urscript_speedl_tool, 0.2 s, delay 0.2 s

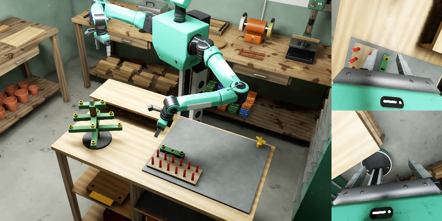R -381 1002 1868, 0 100 0, -68 0 73, 110. L -13 1160 1275, -31 95 10, 30 0 95, 52. Base. Camera 1319, 1 62 78, 100 -2 0

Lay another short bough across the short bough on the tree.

speedl(in_tool([0.000, 0.000, 0.000, 0.00, 0.00, 0.00]), a=5) # right
rq_move(0) # right
speedl(in_tool([-0.223, 0.011, 0.039, -0.07, 0.00, 0.22]), a=5) # left
rq_move(134) # left
set_base([0.000, 0.000, 0.00])
